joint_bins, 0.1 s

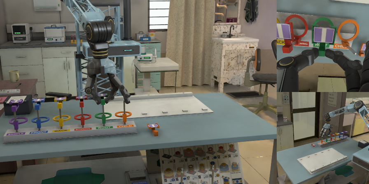R joints 34 61 45 74 -42 64 -71, 860 -134 149, -2 3 -100, 8 100 3, 9, tips 0 -20 174, 30 108 170, 0 13 174, -30 95 176. Torso joints 604. Base. Camera 2092 -330 524, -93 26 -27, 27 96 -1

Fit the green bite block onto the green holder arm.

128 129 127 128 128 127 128 0 128 128 128 128 128 128 128 128 128 128 128 128 128 128 128 128
